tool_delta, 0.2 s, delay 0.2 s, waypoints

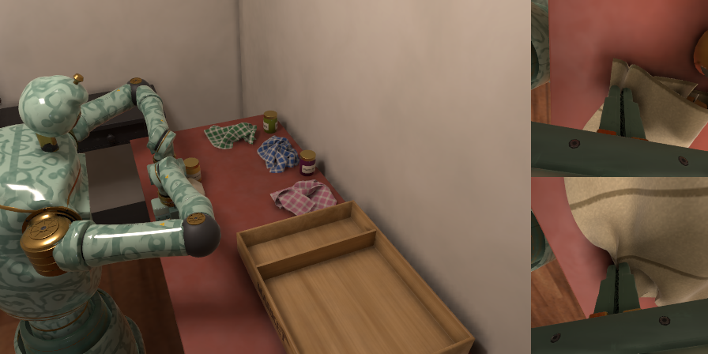R -263 891 930, 1 100 0, 93 -1 36, 2. L -312 892 1095, 0 100 0, 94 0 35, 2. Base. Camera 906, 0 60 80, 100 1 0

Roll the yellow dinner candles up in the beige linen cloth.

R490497430500499500501 L494487430500499500501 B500500500
